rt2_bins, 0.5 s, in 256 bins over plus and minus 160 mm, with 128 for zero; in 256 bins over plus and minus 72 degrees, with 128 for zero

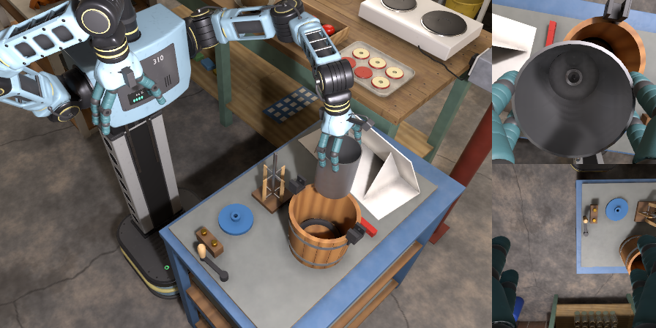R 372 -175 592, 0 0 -100, 0 100 0, 112, tips 19 -66 131, 19 66 131, -19 66 131, -19 -66 131. L 629 235 369, 24 5 -97, 16 -99 -1, 93, tips 19 54 132, 19 -55 132, -19 -55 132, -19 55 132. Base. Camera 1019 -422 1199, -48 42 -77, 66 75 0

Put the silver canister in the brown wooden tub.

0 128 127 128 128 128 128 0 128 128 128 128 128 128 128 128 128 128 128 128 142 96 88 128 128 116 76 128 128 128 128 128 128 128 128 128 128 128 128 128 128 128
